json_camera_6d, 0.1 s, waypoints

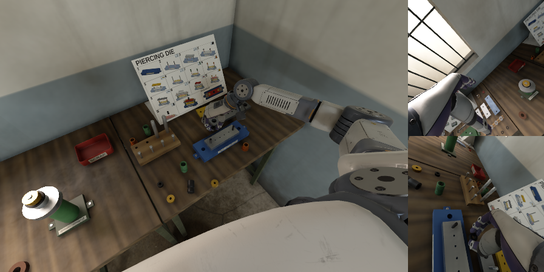R 40 -38 754, 0 60 80, -100 -8 6, 14, tips 15 31 124, 23 60 126, 6 61 125, -10 42 58, -22 41 53. L -595 81 104, 0 60 80, 41 73 -55, 96, tips 15 12 123, 21 -106 124, 4 -106 125, -13 -107 122, -28 -104 102. Base. Head -24 53. Camera 1512, 0 -60 -80
{"right": {"position": [0.040, -0.038, 0.754], "rotation": [-0.093, 0.798, -0.596, -0.996, -0.075, 0.055], "gripper": 0.014, "thumb": [0.015, 0.031, 0.124], "index": [0.023, 0.060, 0.126], "middle": [0.006, 0.061, 0.125], "ring": [-0.010, 0.042, 0.058], "little": [-0.022, 0.041, 0.053]}, "left": {"position": [-0.595, 0.081, 0.104], "rotation": [0.913, -0.327, 0.243, 0.407, 0.732, -0.546], "gripper": 0.096, "thumb": [0.015, 0.012, 0.123], "index": [0.021, -0.106, 0.124], "middle": [0.004, -0.106, 0.125], "ring": [-0.013, -0.107, 0.122], "little": [-0.028, -0.104, 0.102]}, "base": [0.000, 0.000, 0.000], "head": [-0.420, 0.929]}

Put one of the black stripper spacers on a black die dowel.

{"right": {"position": [0.078, -0.051, 0.748], "rotation": [-0.105, 0.797, -0.595, -0.994, -0.082, 0.065], "gripper": 0.000, "thumb": [0.016, 0.039, 0.122], "index": [0.023, 0.056, 0.125], "middle": [0.006, 0.057, 0.124], "ring": [-0.010, 0.042, 0.057], "little": [-0.021, 0.041, 0.053]}, "left": {"position": [-0.596, 0.082, 0.104], "rotation": [0.913, -0.326, 0.244, 0.407, 0.732, -0.547], "gripper": 0.096, "thumb": [0.015, 0.012, 0.123], "index": [0.021, -0.106, 0.124], "middle": [0.004, -0.106, 0.125], "ring": [-0.013, -0.107, 0.122], "little": [-0.028, -0.104, 0.102]}, "base": [0.000, 0.000, 0.001], "head": [-0.420, 0.930]}
